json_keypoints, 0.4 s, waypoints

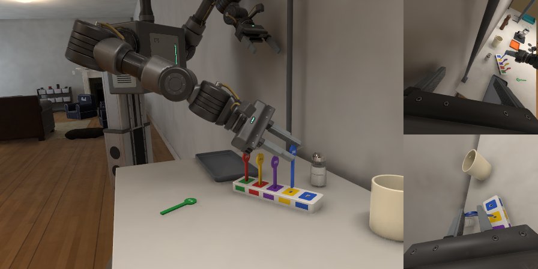R 734 -463 127, 82 23 -53, -21 -73 -65, 29. L 565 -27 360, 66 -38 -65, -48 -87 2, 110. Camera 849 -1117 315, -44 87 -22, 90 44 -5
{"right": {"points": [636.2, -491.0, 190.8, 739.2, -445.3, 142.8, 728.9, -481.1, 111.4]}, "left": {"points": [486.3, 18.9, 437.9, 533.6, -83.4, 361.0, 596.5, 30.3, 358.3]}}

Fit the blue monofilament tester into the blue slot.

{"right": {"points": [670.6, -500.1, 186.0, 773.1, -456.2, 136.4, 763.8, -488.6, 108.1]}, "left": {"points": [486.9, 19.3, 437.7, 534.2, -83.0, 360.8, 597.1, 30.7, 358.0]}}
